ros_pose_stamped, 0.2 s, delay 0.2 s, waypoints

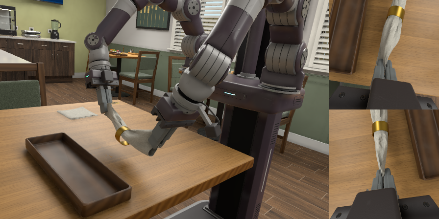R 501 -142 100, 7 50 -86, 100 1 8, 7. L 519 134 100, 7 -50 -87, -100 -1 -8, 7. Base. Camera 898 559 332, -66 -71 -26, -75 65 10
right_pose: {position: {x: 0.5010, y: -0.1416, z: 0.1005}, orientation: {x: -0.673, y: -0.693, z: -0.208, w: 0.155}}
right_gripper: {position: 0.0065}
left_pose: {position: {x: 0.5186, y: 0.1335, z: 0.0997}, orientation: {x: 0.678, y: -0.688, z: 0.210, w: 0.153}}
left_gripper: {position: 0.0065}
base: {forward: 0.0000, left: 0.0000, turn_left: 0.000}

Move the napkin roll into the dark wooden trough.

right_pose: {position: {x: 0.5456, y: -0.1403, z: 0.1154}, orientation: {x: -0.660, y: -0.701, z: -0.238, w: 0.131}}
right_gripper: {position: 0.0044}
left_pose: {position: {x: 0.5573, y: 0.1356, z: 0.1146}, orientation: {x: 0.672, y: -0.690, z: 0.238, w: 0.126}}
left_gripper: {position: 0.0075}
base: {forward: -0.0003, left: 0.0000, turn_left: 0.000}
